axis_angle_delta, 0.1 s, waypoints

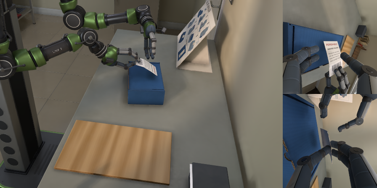R 524 2 151, 97 19 -17, 17 4 98, 0, tips 0 -5 145, 12 8 146, -12 7 146. L 586 76 156, 23 -67 -71, 23 -67 71, 50, tips 0 34 145, 12 -33 146, -12 -33 146. Base. Camera 642 -1070 757, -6 81 -59, 99 13 7

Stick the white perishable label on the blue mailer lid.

right position: 0.3 0.1 -1.0; rotation: 0.09 0.03 -1.00 0.7; thumb: 0.0 0.8 -0.3; index: 0.0 -1.0 -0.5; middle: 0.0 -1.0 -0.5
left position: 0.7 -1.7 -0.1; rotation: -0.02 0.78 0.63 0.7; gripper: 4.9; thumb: 0.0 0.0 0.0; index: 0.0 0.0 0.0; middle: 0.0 0.1 0.0
base: 0.0 0.0 0.0
